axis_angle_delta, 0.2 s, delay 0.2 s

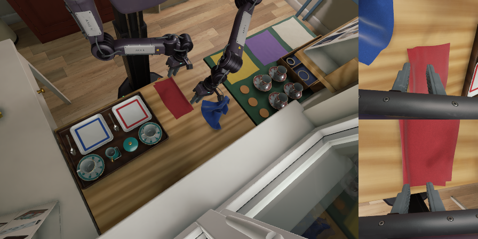R 254 65 68, 2 -27 -96, 6 -96 27, 28. L 459 83 69, -1 -41 -91, -9 -91 41, 28. Base. Camera 713 -294 886, -24 28 -93, 54 84 12

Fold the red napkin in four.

right position: 1.4 -3.0 1.2; rotation: 0.28 -0.02 0.96 15.7; gripper: 3.1
left position: -2.1 0.7 1.0; rotation: 0.22 -0.27 -0.94 16.4; gripper: 3.1
base: 0.0 0.0 0.0
